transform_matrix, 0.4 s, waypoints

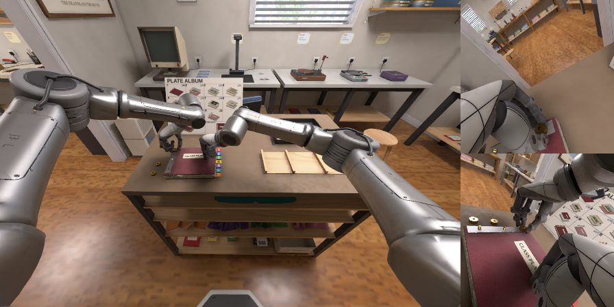R 635 108 43, 0 19 -98, 76 63 12, 0, tips 22 48 87, 18 53 135, 7 47 80, -11 44 72. L 689 261 51, 1 -1 -100, 20 -98 1, 17, tips 16 -33 134, 26 -64 136, 7 -67 135, -11 -43 71. Base. Head 0 42. Camera 139 0 516, 74 0 -67, 0 -100 0
right matrix: -0.646 0.764 0.003 0.635 0.750 0.634 0.187 0.108 0.141 0.123 -0.982 0.043; gripper: 0.000; thumb: 0.022 0.048 0.087; index: 0.018 0.053 0.135; middle: 0.007 0.047 0.080; ring: -0.011 0.044 0.072
left matrix: 0.981 0.195 0.007 0.689 0.195 -0.981 -0.006 0.261 0.006 0.007 -1.000 0.051; gripper: 0.017; thumb: 0.016 -0.033 0.134; index: 0.026 -0.064 0.136; middle: 0.007 -0.067 0.135; ring: -0.011 -0.043 0.071
base: 0.000 0.000 0.000
head: 0.001 0.732

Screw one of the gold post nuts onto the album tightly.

right matrix: -0.636 0.772 -0.005 0.634 0.759 0.627 0.174 0.108 0.138 0.107 -0.985 0.036; index: 0.017 0.060 0.137; middle: 0.007 0.047 0.081; ring: -0.011 0.043 0.072
left matrix: 0.984 0.180 0.000 0.687 0.180 -0.984 -0.006 0.261 -0.001 0.006 -1.000 0.051; gripper: 0.012; thumb: 0.016 -0.038 0.133; index: 0.025 -0.062 0.135; middle: 0.007 -0.065 0.135; ring: -0.011 -0.043 0.070
base: -0.001 0.000 0.000
head: 0.003 0.733
